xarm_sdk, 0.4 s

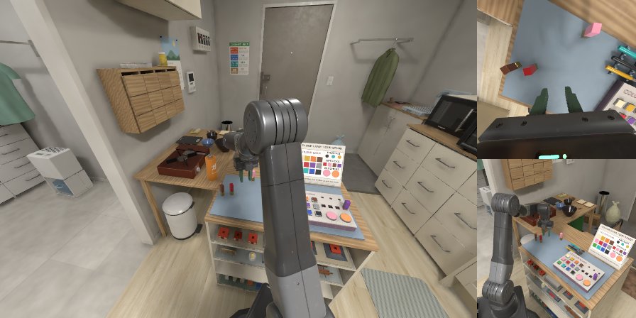R 437 393 134, 1 -1 -100, 80 -60 1, 34. Base. Camera -96 54 639, 69 50 -52, 58 -81 0
arm.set_servo_cartesian([437.0, 392.6, 133.7, 179.4, 0.2, 53.3])
arm.set_gripper_position(260)
base.move(0.0, 0.0, 0.0)

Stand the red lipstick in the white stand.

arm.set_servo_cartesian([409.4, 459.8, 116.9, 180.1, 0.3, 57.2])
base.move(0.1, 0.1, 0.0)
